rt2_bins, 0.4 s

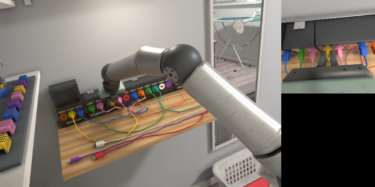R 786 19 63, 56 -20 -80, -33 -94 0, 14. Base. Camera -17 473 482, 72 -57 -40, -66 -73 -15

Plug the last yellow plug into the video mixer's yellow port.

0 123 129 129 127 128 127 197 128 128 128
